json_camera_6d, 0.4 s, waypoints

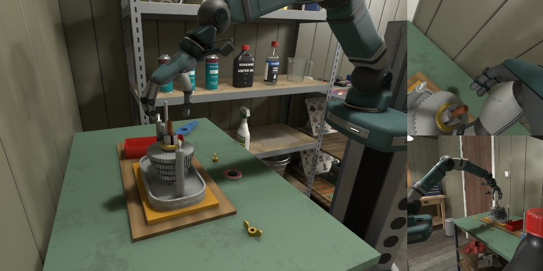R -78 -52 569, -1 92 38, -92 14 -36, 62, tips 15 8 124, 24 85 125, 7 85 126. Camera 1176, 1 -92 -38
{"arm": {"position": [-0.078, -0.052, 0.569], "rotation": [0.388, 0.355, -0.851, -0.921, 0.137, -0.364], "gripper": 0.062, "thumb": [0.015, 0.008, 0.124], "index": [0.024, 0.085, 0.125], "middle": [0.007, 0.085, 0.126]}}

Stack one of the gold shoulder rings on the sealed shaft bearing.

{"arm": {"position": [-0.079, 0.012, 0.596], "rotation": [0.388, 0.356, -0.850, -0.922, 0.138, -0.362], "gripper": 0.062, "thumb": [0.015, 0.008, 0.124], "index": [0.024, 0.085, 0.125], "middle": [0.007, 0.085, 0.126]}}
